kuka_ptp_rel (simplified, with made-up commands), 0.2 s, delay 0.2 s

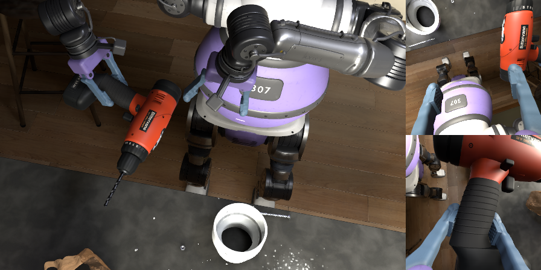R joints 4 122 6 114 -35 71 -54, 383 -341 297, 11 42 -90, 95 -30 -3, 41. L joints 119 -5 -80 58 121 -101 74, 437 -103 397, -8 -19 -98, 4 -98 19, 100. Torso joints 284. Camera 987 -73 1104, -55 -5 -83, -18 98 6

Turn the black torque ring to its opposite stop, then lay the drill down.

R: PTP_REL {A1 4.16, A2 -0.82, A3 0.07, A4 3.98, A5 1.87, A6 1.42, A7 -0.90}
R: GRIP(0.7)
L: PTP_REL {A1 -1.07, A2 -0.04, A3 0.98, A4 0.29, A5 0.59, A6 2.31, A7 0.98}
